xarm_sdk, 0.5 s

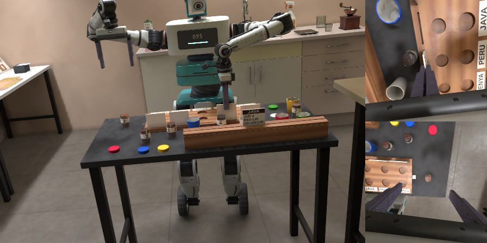R 401 -360 320, 0 0 -100, 0 -100 0, 128. L 424 124 89, 0 0 -100, -100 -9 0, 3. Base. Camera 1987 126 642, -92 -12 -36, -9 99 -10
right.set_servo_cartesian([400.7, -359.8, 319.5, -180.0, 0.0, 0.0])
right.set_gripper_position(850)
left.set_servo_cartesian([423.8, 124.0, 89.4, 179.8, 0.1, -85.0])
left.set_gripper_position(19)
base.move(0.0, 0.0, 0.0)

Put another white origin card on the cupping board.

right.set_servo_cartesian([400.5, -359.7, 319.6, -180.0, 0.0, 0.0])
left.set_servo_cartesian([426.0, 123.8, 83.4, 179.9, 0.1, -84.5])
left.set_gripper_position(0)
base.move(-0.1, 0.0, 0.0)
